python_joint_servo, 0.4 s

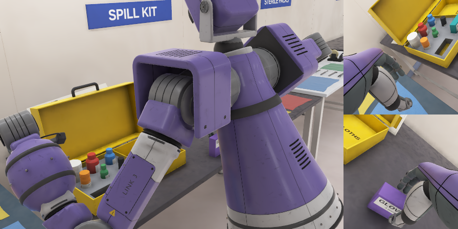R joints 64 95 -85 119 30 -26 61, 362 -395 79, 0 0 -100, 100 4 0, 56, tips 14 11 125, 24 82 125, 6 82 125, -10 40 66. L joints 18 40 29 122 63 -96 -17, 386 360 203, 0 0 -100, -91 42 0, 50, tips 15 -14 124, 24 -79 125, 6 -80 125, -10 -40 66. Torso joints 483. Base. Camera -368 647 649, 65 -68 -35, -73 -68 -4
right.servo_j([1.120, 1.651, -1.488, 2.077, 0.528, -0.456, 1.066])
right.gripper.move(0.056)
right.move_thumb(0.014, 0.011, 0.125)
right.move_index(0.024, 0.082, 0.125)
right.move_middle(0.006, 0.082, 0.125)
right.move_ring(-0.010, 0.040, 0.066)
left.servo_j([0.320, 0.691, 0.509, 2.134, 1.091, -1.682, -0.302])
left.gripper.move(0.050)
left.move_thumb(0.015, -0.014, 0.124)
left.move_index(0.024, -0.079, 0.125)
left.move_middle(0.006, -0.080, 0.125)
left.move_ring(-0.010, -0.040, 0.066)
torso.move(0.483)
base.move(0.000, 0.000, 0.000)

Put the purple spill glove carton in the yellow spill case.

right.servo_j([1.120, 1.650, -1.489, 2.076, 0.523, -0.457, 1.071])
right.gripper.move(0.045)
right.move_thumb(0.015, 0.017, 0.125)
right.move_index(0.024, 0.077, 0.125)
right.move_middle(0.006, 0.077, 0.126)
left.move_ring(-0.010, -0.041, 0.065)
